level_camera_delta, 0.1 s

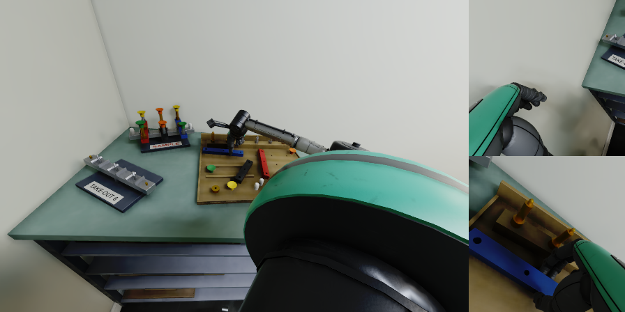R 27 413 611, 0 100 -1, -1 1 100, 23, tips 15 29 124, 23 67 125, 6 67 125, -10 40 61, -21 39 55. L -346 111 -4, 0 100 0, 82 0 -58, 96, tips 15 12 123, 21 -106 124, 4 -106 125, -13 -107 122, -28 -104 102. Base. Head -55 31. Camera 1303, 6 58 81, 99 -11 0

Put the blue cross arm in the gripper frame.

R487479488500493500485t501512497i499494498m500493498r500501497l500500499 L500500500 B500500500
